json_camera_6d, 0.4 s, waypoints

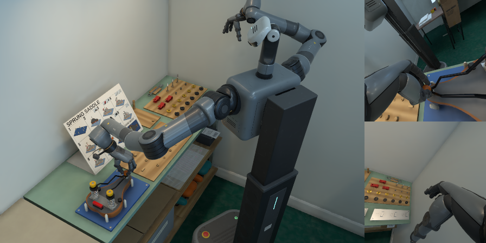R 273 -471 1890, -3 79 62, -54 -53 65, 96, tips 17 -13 122, 29 106 123, 6 107 125, -18 107 121. L -264 234 1619, -2 81 59, -100 -4 3, 11, tips 17 -32 123, 25 -58 124, 6 -62 124, -14 -43 56. Base. Camera 1287, 3 -79 -62
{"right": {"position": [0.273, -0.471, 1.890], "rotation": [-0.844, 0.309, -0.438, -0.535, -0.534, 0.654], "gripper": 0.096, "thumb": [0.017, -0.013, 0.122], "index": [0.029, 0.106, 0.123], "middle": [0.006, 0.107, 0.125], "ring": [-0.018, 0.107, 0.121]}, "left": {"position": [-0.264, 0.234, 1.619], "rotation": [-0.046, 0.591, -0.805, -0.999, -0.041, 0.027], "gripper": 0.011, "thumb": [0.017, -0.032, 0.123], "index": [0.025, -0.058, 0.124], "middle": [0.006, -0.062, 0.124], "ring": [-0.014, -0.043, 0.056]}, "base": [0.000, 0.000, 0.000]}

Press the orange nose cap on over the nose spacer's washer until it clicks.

{"right": {"position": [0.274, -0.471, 1.890], "rotation": [-0.844, 0.309, -0.439, -0.535, -0.535, 0.654], "gripper": 0.096, "thumb": [0.017, -0.013, 0.122], "index": [0.029, 0.106, 0.124], "middle": [0.006, 0.107, 0.125], "ring": [-0.018, 0.107, 0.121]}, "left": {"position": [-0.264, 0.232, 1.618], "rotation": [-0.048, 0.580, -0.813, -0.999, -0.038, 0.032], "gripper": 0.000, "thumb": [0.018, -0.041, 0.121], "index": [0.025, -0.054, 0.123], "middle": [0.006, -0.058, 0.123], "ring": [-0.013, -0.042, 0.057]}, "base": [0.000, 0.000, 0.000]}
